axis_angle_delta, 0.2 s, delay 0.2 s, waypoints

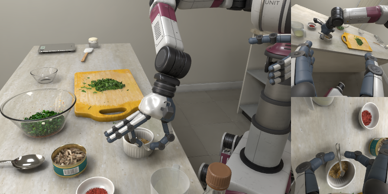R 710 -223 54, 46 -3 -89, 66 -66 36, 21, tips 0 -20 128, 23 102 130, 0 19 131, -23 102 130. L 438 -31 273, 46 -80 -39, -75 -58 32, 126, tips 0 76 145, 23 -74 147, 0 -74 147, -23 -74 147. Camera 1158 76 473, -74 -50 -45, -57 82 2

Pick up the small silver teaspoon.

right position: 0.0 0.0 0.4; gripper: 2.1; thumb: 0.0 0.1 0.0; index: 0.0 0.1 -0.1; middle: 0.0 0.1 0.0; ring: 0.0 0.1 -0.1
left position: 0.0 0.0 0.0
